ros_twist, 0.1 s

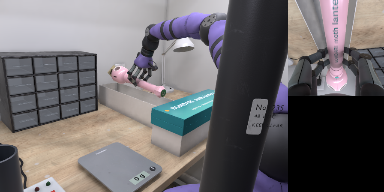R 738 238 978, 29 24 -93, -63 78 0, 28, tips 19 -22 146, 18 22 146, -18 23 146, -18 -23 146. Camera -236 257 1192, 96 -6 -28, -4 -100 5

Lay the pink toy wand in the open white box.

twist: {linear: {x: 0.031, y: -0.020, z: -0.003}, angular: {x: 0.03, y: 0.02, z: 0.14}}
gripper: {position: 0.013}
thumb: {thumb_x: 0.000, thumb_y: 0.000, thumb_z: 0.000}
index: {index_x: 0.000, index_y: 0.000, index_z: 0.000}
middle: {middle_x: 0.000, middle_y: 0.000, middle_z: 0.000}
ring: {ring_x: 0.000, ring_y: 0.000, ring_z: 0.000}
